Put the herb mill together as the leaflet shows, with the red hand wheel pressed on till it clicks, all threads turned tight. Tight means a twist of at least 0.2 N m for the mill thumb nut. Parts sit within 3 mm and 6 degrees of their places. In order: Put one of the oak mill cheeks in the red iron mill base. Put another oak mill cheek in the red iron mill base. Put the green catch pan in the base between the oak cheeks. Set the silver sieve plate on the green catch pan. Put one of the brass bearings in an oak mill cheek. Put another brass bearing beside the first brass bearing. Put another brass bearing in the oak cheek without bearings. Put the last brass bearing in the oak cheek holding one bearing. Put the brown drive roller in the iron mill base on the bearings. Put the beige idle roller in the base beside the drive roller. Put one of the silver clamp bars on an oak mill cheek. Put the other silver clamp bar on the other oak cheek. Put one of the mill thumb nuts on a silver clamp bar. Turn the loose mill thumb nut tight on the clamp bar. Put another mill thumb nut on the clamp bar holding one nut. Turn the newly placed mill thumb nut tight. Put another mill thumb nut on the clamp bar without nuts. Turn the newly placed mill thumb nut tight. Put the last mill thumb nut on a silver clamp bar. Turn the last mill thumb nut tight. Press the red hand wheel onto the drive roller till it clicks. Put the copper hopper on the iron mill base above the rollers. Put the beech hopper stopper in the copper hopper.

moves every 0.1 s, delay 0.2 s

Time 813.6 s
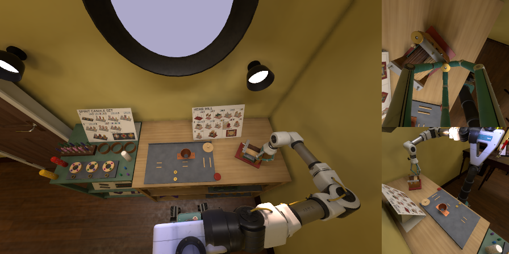C557 R624763354500600500477500403019t500485698i514508699m485508699e638662270

R498498498500529500500
R498498498500529500500
R498498498500529500500
R498498498500530500500
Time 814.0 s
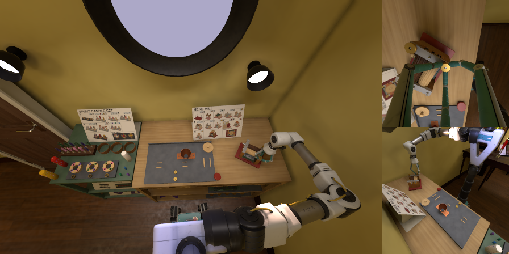C557 R624763354500600500449500414019t500485698i514508699m485508699e638662270

R498498498500530500500
R497498498500530500500
R497498498500529500500
R497498498500529500500
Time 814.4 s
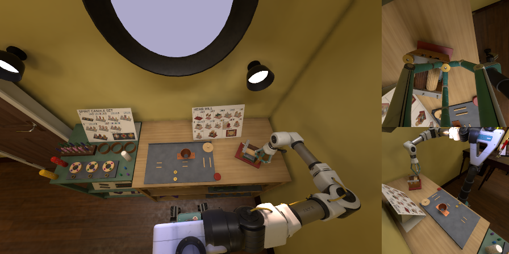C557 R624763354500600500424500435019t500485698i514508699m485508699e638662270

R497498498500529500500
R497498498500529500500
R498498499500529500500
R498498499500529500500e500498503
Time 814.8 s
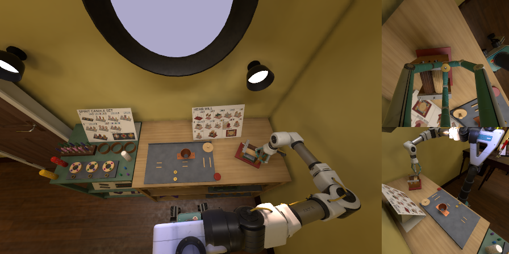C557 R624763354500600500408500461019t500485698i514508698m485508699e638662270

R497498499500529500500
R497498499500529500500
R497498499500529500500t500532486i458479477m540473476
R498498499500530500500
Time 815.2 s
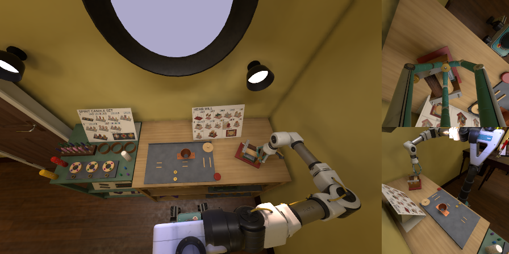C557 R624763354500600500401500487019t500485698i514508698m485508699e638661270

R498498499500530500500
R498498499500530500500
R498498499500528500500t500533486i457480477m541472476
R498498499500523500500
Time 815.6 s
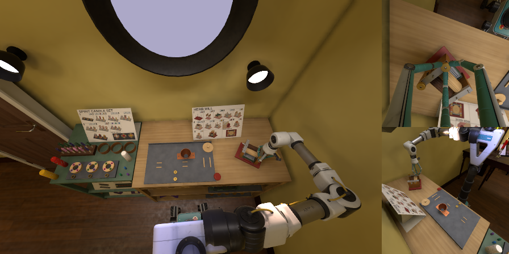C557 R624763354500600500403500522019t500485698i515508699m486509699e638661270

R498498499500518500500
R498498499500514500500i456481476m539470475
R498498499500511500500
R497498499500510500500
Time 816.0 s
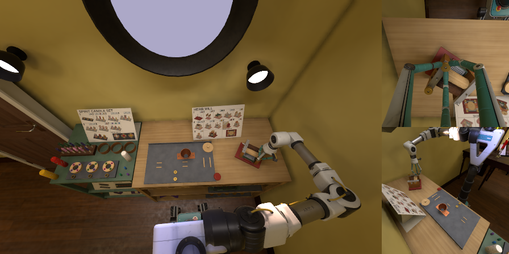C557 R624763354500600500411500545019t500485698i515507699m487509699e638661270

R498498499500510500500t500532486i455483476m538470476
R499498499500498500500
hold
Rm537469476
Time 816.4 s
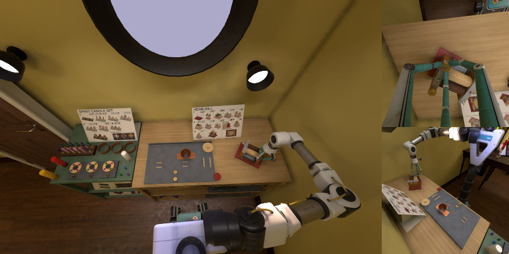C557 R624763354500600500418500557019t500485698i515507699m487509698e638661270

hold
hold
R499498499500506500500t500533486i454482476m539469475
R499498499500512500500
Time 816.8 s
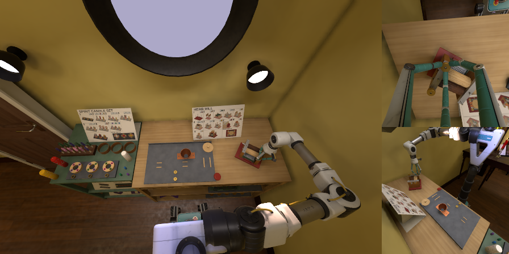C557 R624763354500600500415500553019t500485698i515508699m486509699e638661270

R499498499500515500500
R499498499500515500500
R499498499500513500500
R499498499500512499500
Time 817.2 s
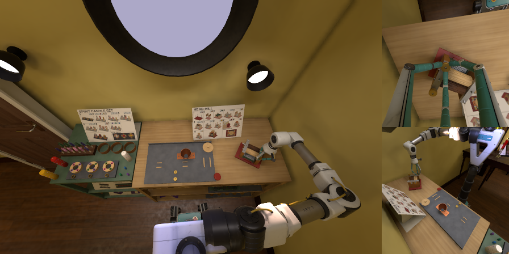C557 R624763354500600500420500560019t500485698i515508699m486509699e638661270

R499498499500512499500
R498498499500512500500t500532487i454484476m538468476
R499498499501510500500
R499498499501508500500
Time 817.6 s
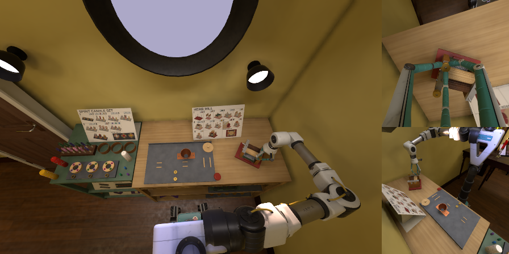C557 R624763354500600500428500570019t500485698i515507699m487509699e638662271

R499498499500506500500
R499498499500505500500m537467476
R499498499500504500500
R499498499500504500500
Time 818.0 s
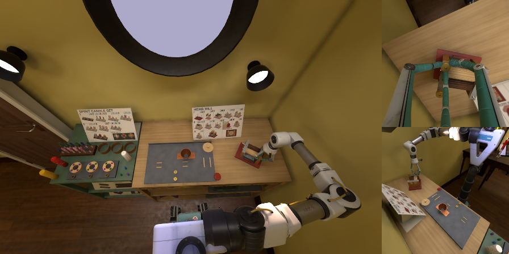C557 R624763354500600500435500576019t500485698i515507699m487509699e638661270

R499498499500505500500i454485477
R499498499500505500500
R499498499500505500500i454486477m537466475
R499498499500505500500
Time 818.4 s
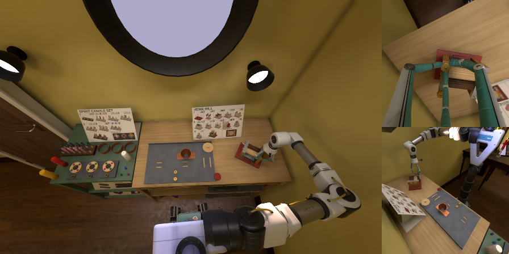C557 R624763354500600500438500578019t500485698i515507699m486509699e638661270

hold
R499498499500499500500
hold
Rt500531487m536465475
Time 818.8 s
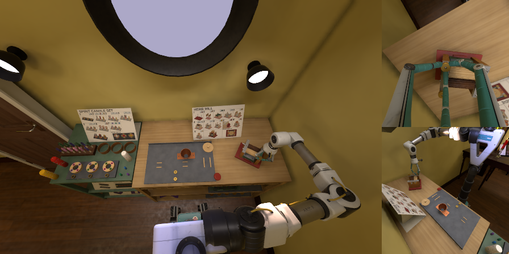C557 R625763354500600500441500581019t500485698i515507699m486509699e638661270

hold
hold
Rt500523492i468487486m528478485
Rt500507498i490497497m508492497
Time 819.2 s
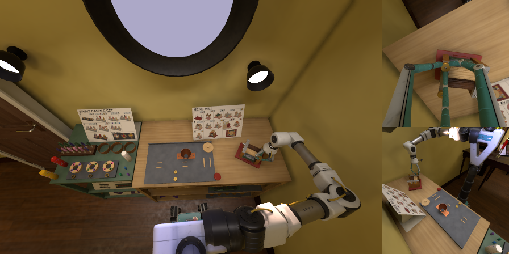C557 R625763354500600500439500579019t500485698i515508699m486508699e638661270

Rt500499500i500501500m499500500
Rt500499500i500501500m498500500
Rt500498500i500501500m498500500
Rt500498500i501502500m498500500
Rt500497500i502502500m497501500
Ri502502500
Rt500498500m498501500
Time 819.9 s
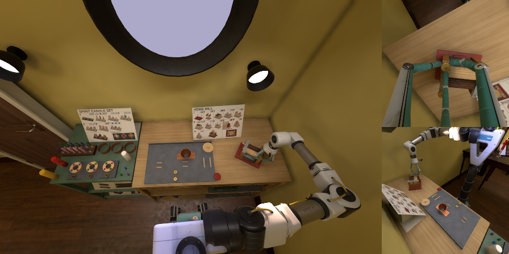C557 R625763354500600500440500580027t500481699i519510699m483510699e638661270

Rt500498500i501501500m498501500
Rt500498500i501501500
Rt500498501
Ri500501500
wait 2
R498491499t500497500i502502500m497501500
R496482498
R487475498500498500500i502501500
